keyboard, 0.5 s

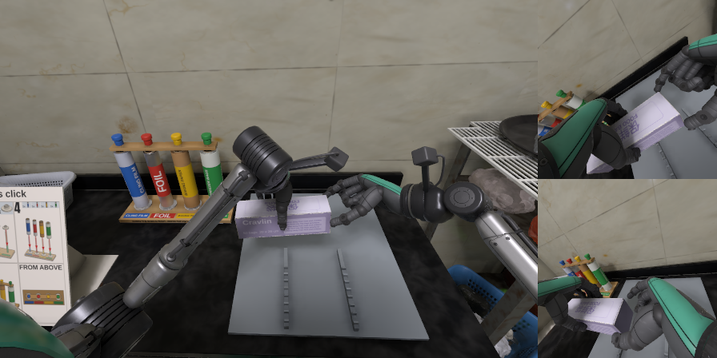R 117 352 411, -84 54 0, 0 0 100, 46, tips 15 5 124, 15 88 125, 7 44 74, -10 41 66, -22 39 60. L 15 362 408, 7 100 0, -1 0 -100, 47, tips 15 -15 124, 21 -77 126, 4 -78 125, -12 -78 121, -28 -77 109. Base. Head 25 30. Camera 1360, -2 56 83, 100 3 0

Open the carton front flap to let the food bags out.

R> a5 x12 thumb 0 10 0 index 0 -9 0 L> x14 thumb 1 0 0 middle 0 -1 0
